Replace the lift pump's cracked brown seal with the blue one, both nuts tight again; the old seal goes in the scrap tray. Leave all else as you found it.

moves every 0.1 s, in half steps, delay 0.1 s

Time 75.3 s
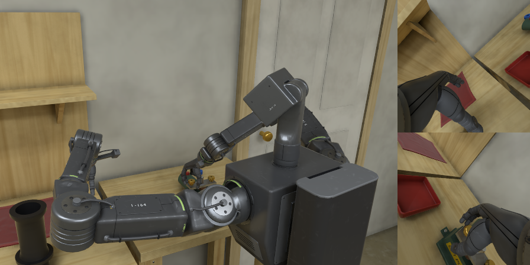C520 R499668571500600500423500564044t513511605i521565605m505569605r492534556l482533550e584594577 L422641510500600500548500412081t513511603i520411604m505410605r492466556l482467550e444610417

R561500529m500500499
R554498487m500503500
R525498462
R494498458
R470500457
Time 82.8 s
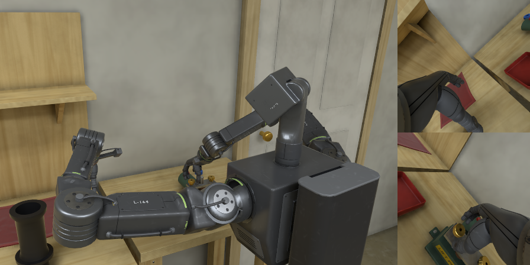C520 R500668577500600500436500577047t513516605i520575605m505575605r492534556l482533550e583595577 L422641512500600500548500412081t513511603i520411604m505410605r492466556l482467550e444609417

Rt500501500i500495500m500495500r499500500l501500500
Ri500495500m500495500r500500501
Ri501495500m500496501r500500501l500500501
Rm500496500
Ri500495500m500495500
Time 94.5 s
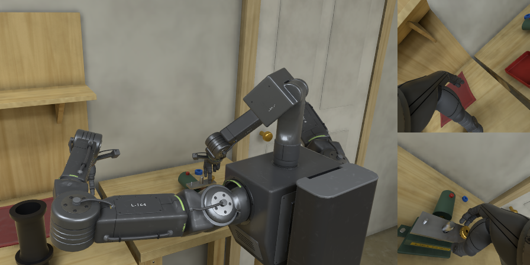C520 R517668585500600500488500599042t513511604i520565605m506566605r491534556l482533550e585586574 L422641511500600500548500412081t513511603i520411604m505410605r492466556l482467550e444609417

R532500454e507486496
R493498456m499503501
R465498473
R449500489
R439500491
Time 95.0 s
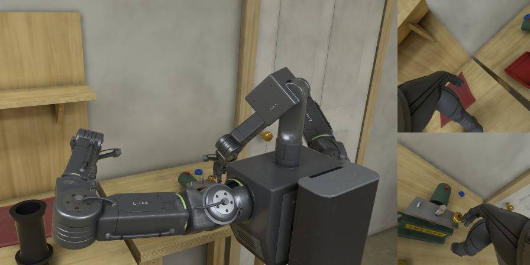C520 R523668580500600501489499599045t513511604i517570605m505567605r491534556l482533550e588584574 L422641511500600500548500412081t513511603i520411604m505410605r492466556l482467550e444609417

R437498492i505494500
R448498496i504486500
R482498518i501488500m502491499
R519498544i500498500m502488498
R532498549i500502500m501492498
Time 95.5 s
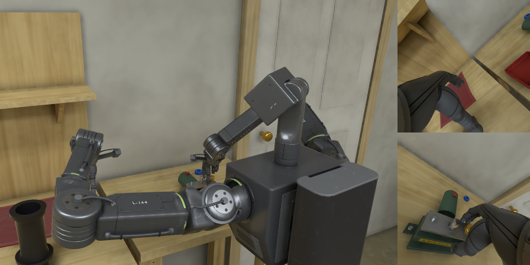C520 R513668581500600500489500599045t513511604i520565605m505572606r491534556l482533550e580586573 L421641511500600500548500412081t513511603i520411604m505410605r492466556l482467550e444609417

R527500533
Rm500501500
Rm500503501
hold
hold
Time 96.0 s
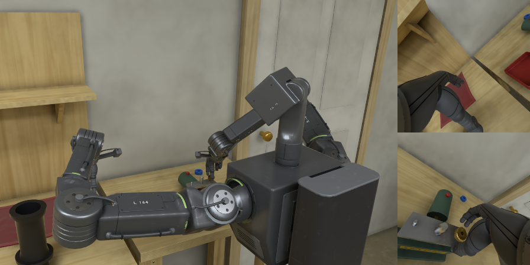C520 R517668587500600500488500599043t513511604i520567605m506566604r491534556l482533550e585587574 L422641511500600500548500412081t513511603i520411604m505410605r492466556l482467550e444609417

R534498496
R561498488
R559498467
R533498451
R495498455e475492491
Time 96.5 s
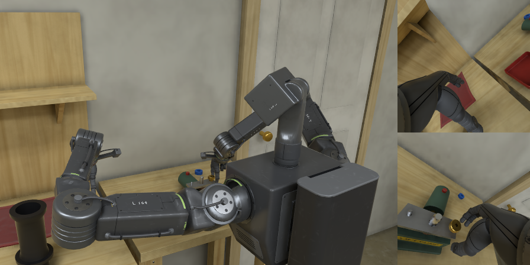C520 R523668585500600500489500599044t513511604i521567605m506567605r491534556l482533550e591586575 L422641511500600500548500412081t513511603i520411604m505410605r492466556l482467550e444609417

R466498475e458496488
R449500489
R439500491i502498500
R435500493i505494500
R448498496i504487501
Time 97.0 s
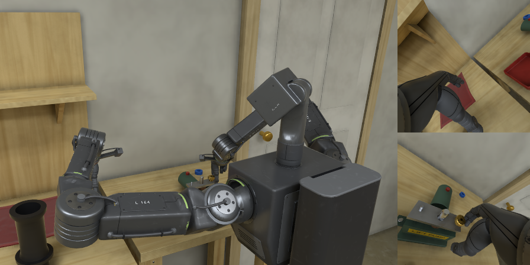C520 R520668581500600501490499600050t513511604i517578604m505569605r491534556l482533550e584585573 L423641512500600500548500412081t513511603i520411604m505410605r492466556l482467550e444609417

R482498518i501489500m502491499
R524498542i500498500m501489499
R564498543i499501500m500493499
R583500520i499503500
R565500482m499500500
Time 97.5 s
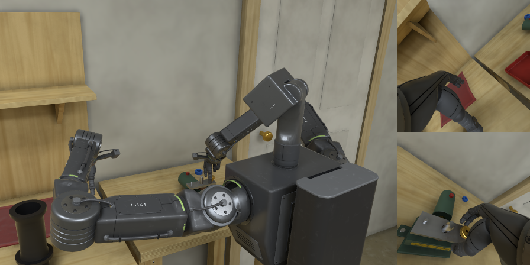C520 R517668585500600500488500599042t513511604i520566605m506566605r491534556l482533550e585586574 L422641511500600500548500412081t513511603i520411604m505410605r492466556l482467550e444609417

R532498454i500501500m500503501
R491498457m500503501
R465498473e457496491
R449500489
R440500493i502498500
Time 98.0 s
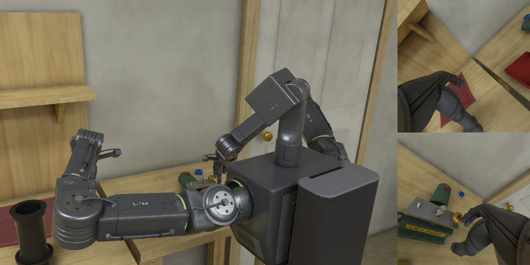C520 R524668580500600501489499599044t513511604i518569605m505567605r491534556l482533550e589585574 L422641511500600500548500412081t513511603i520411604m505410605r492466556l482467550e444609417

R435500493i505495500
R446500497i504487501
R482498518i503488500m502491499
R524496542i501497500m501489499
R565498542i500501500m500493499
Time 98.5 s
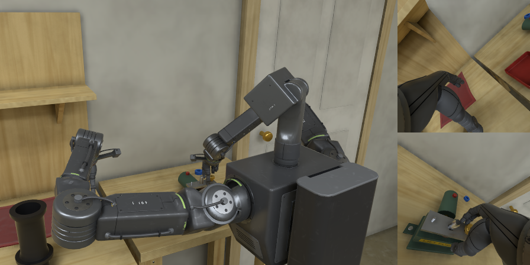C520 R513668581500600500489500599045t513511604i520566605m505571606r491534556l482533550e580586573 L421641511500600500548500412081t513511603i520411604m505410605r492466556l482467550e444609417

R583500520i499503500
R565500482m500501500
R530498455
R490498455m500503500
R465498473m500502500e456496489
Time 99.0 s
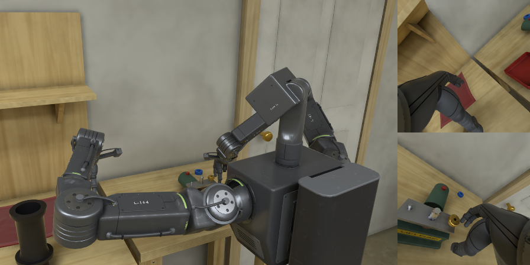C520 R525668583499600500488500599043t513511604i520567605m506566605r491534556l482533550e591585575 L422641511500600500548500412081t513511603i520411604m505410605r492466556l482467550e444609417

R451500488
R440498493
R437498492i505493500
R448498496i504486501
R482500518i501489500m502490500
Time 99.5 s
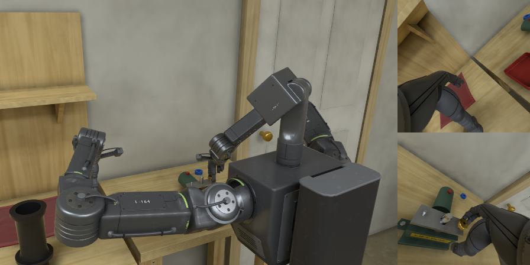C520 R517668581500600500490500599051t513511604i520574605m504576606r491534556l482533550e583585573 L423641512500600500548500412081t513511603i520411604m505410605r492466556l482467550e444609417

R523498544i500498500m501488499
R564498543i499502500m500492499
R583500520
R564500480m500501500
R532500454i500501500m500503501
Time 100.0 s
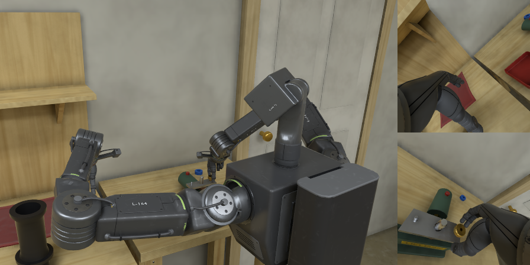C520 R520668586500600500488500599042t513511604i520567605m506564605r491534556l482533550e589586575 L422641511500600500548500412081t513511603i520411604m505410605r492466556l482467550e444609417

R493498456m500504501
R466498475
R451498488e447500489
R439498491i503497500
R437498492i505494500
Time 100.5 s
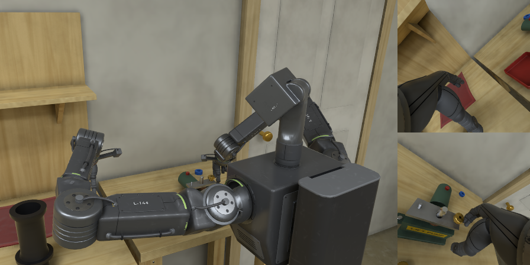C520 R522668581500600501490500599047t513511604i515573605m505568606r491534556l482533550e587585574 L423641512500600500548500412081t513511603i520411604m505410605r492466556l482467550e444609417

R448498496i504487500
R482498518i501489500m502490499
R519498544i500498500m501488498
R532500549i500501500m500492498
R528500535i499503500
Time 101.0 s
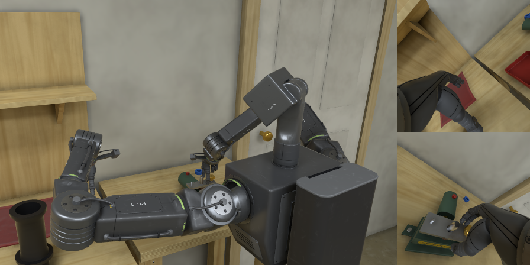C520 R513668581500600500489500599044t513511604i521565605m506569606r491534556l482533550e582586573 L421641511500600500548500412081t513511603i520411604m505410605r492466556l482467550e444609417

Rm500501500
Rm500503501
Rm500504501
hold
R520500496
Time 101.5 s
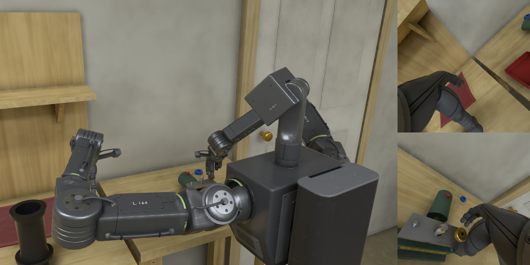C520 R517668587500600500488500599043t513511604i520568605m506567605r491534556l482533550e586587574 L422641511500600500548500412081t513511603i520411604m505410605r492466556l482467550e444609417

R550500492
R560498477
R546498455
R512498451
R478498466
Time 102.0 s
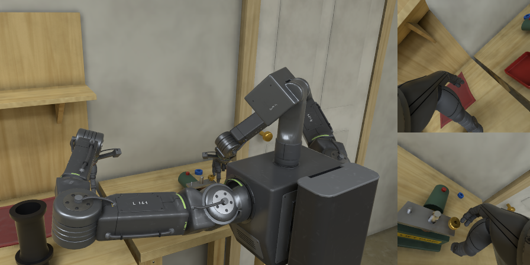C520 R524668584499600500488500599044t513511604i520568605m506568605r491534556l482533550e591585575 L422641511500600500548500412081t513511603i520411604m505410605r492466556l482467550e444609417

R456500485
R443500491e446502488
R437500492
R437500492i506491501
R462498504i503486501m501494500
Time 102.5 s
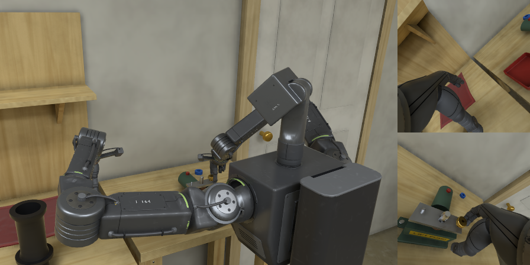C520 R519668581500600500490500600052t513511604i517578605m504573605r491534556l482533550e584585573 L423641512500600500548500412081t513511603i520411604m505410605r492466556l482467550e444609417

R503498532i501494500m501488499
R547496546i500499500m500491499
R579498535i500502500m500495499
R576500503
R549500468m500501500
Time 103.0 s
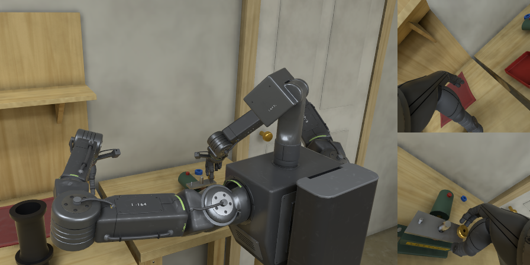C520 R519668586500600500488500599042t513511604i520566605m505565605r491534556l482533550e587586574 L422641511500600500548500412081t513511603i520411604m505410605r492466556l482467550e444609417

R511498456m500503501
R476498467
R458500484
R443500491i501498500m500501500
R439498491i502495500
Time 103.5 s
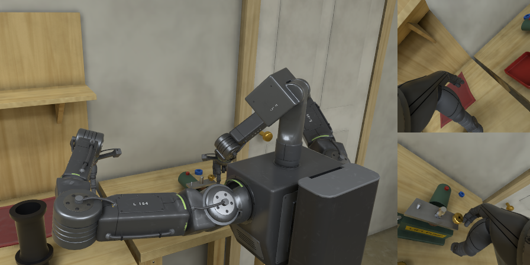C520 R523668581500600501490499599046t513511604i517572605m505567605r491534556l482533550e588585574 L422641511500600500548500412081t513511603i520411604m505410605r492466556l482467550e444609417

R443500491i502489500
R469498505i502489499e478504496
R506498533i501496500m501490499e514502506
R547498546i500501500m500493499e547498512
R576500532
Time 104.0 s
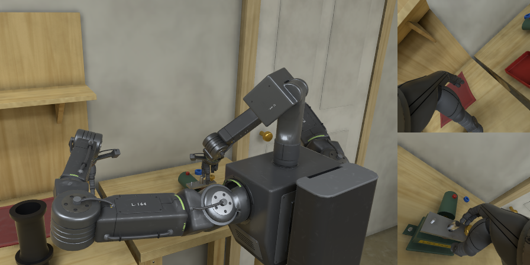C520 R513668582500600500489500599043t513511604i520565605m506569605r491534556l482533550e581586573 L421641511500600500548500412081t513511603i520411604m505410605r492466556l482467550e444609417

R575500501m499500500
R549500468m500502500
R510498459
R477498469
R457500487
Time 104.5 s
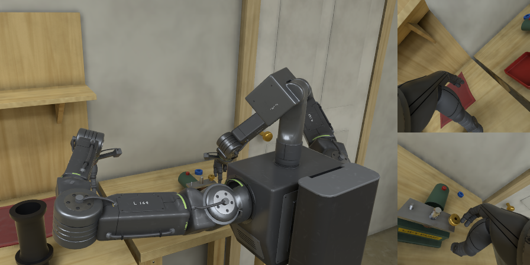C520 R524668582499600500488500599043t513511604i520567605m505567605r491534556l482533550e591585575 L422641511500600500548500412081t513511603i520411604m505410605r492466556l482467550e444609417

R444500493
R438498494
R437498492
R465498503i503490500m501497500
R509498525i501496500m502492500
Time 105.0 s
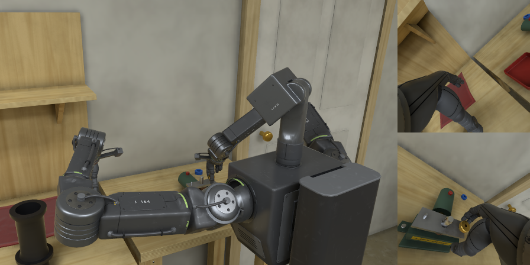C520 R516668582500600500490500599049t513511604i519570605m504575605r491534556l482533550e582586573 L423641512500600500548500412081t513511603i520411604m505410605r492466556l482467550e444609417

R537498537t500505500i500496500m500503500
R538500534498496501500i500495500m500506500
R524500519498494501500
Rt500501500i499500500m500497500
Rt500509499i499497500m500491499r500500498l500501499
